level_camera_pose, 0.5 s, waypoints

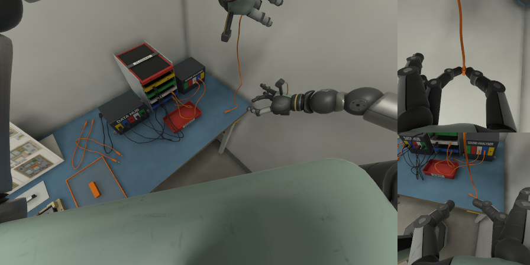R 234 481 401, -69 58 44, 53 -1 85, 34, tips 0 -27 145, 23 101 131, 0 25 147, -23 102 129. L 129 183 504, 42 52 75, -88 1 48, 3, tips 0 11 144, 23 -80 145, 0 -9 146, -23 -84 143. Base. Camera 658, 0 88 48, 100 0 0
R558620350431558544553499585034t500500500i500500500m500500500r500500500 L532546376542552575412501548003t500500500i500500500m500500500r500500500 B500500500

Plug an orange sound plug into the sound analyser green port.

R553625353431558544553499585034i500503497m500501500 L532540376541552575412500548000t500487494m500521489r500496496
